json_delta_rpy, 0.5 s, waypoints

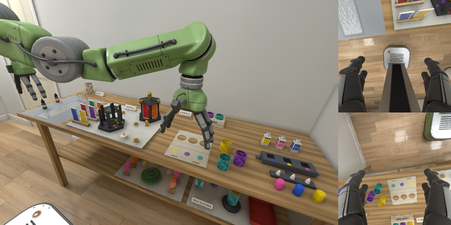R 412 -713 235, 0 0 -100, 0 100 0, 126, tips 18 -74 147, 18 74 147, -18 74 147, -18 -74 147. L 315 46 233, 0 0 -100, 0 -100 0, 126, tips 18 74 147, 18 -74 147, -18 -74 147, -18 74 147. Base. Camera 42 -854 499, 79 43 -44, 50 -86 4

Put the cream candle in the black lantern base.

{"right": {"position": {"x": 1.0, "y": -5.9, "z": -3.9}, "rotation": {"roll": 0.2, "pitch": 0.0, "yaw": 0.0}}, "left": {"position": {"x": 0.1, "y": -5.7, "z": 0.6}, "rotation": {"roll": 0.2, "pitch": 0.0, "yaw": 0.0}}, "base": {"forward": 14.0, "left": -92.3, "turn_left": 2.9}}
